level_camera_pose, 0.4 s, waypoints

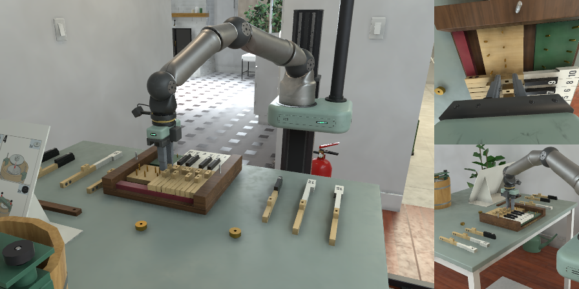R -144 397 920, 0 100 0, 36 0 93, 25. Base. Camera 464, 0 34 94, 100 0 0
R464599480500600500536500593025 B500500500

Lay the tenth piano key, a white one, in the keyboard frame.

R464599480500600500536500593038
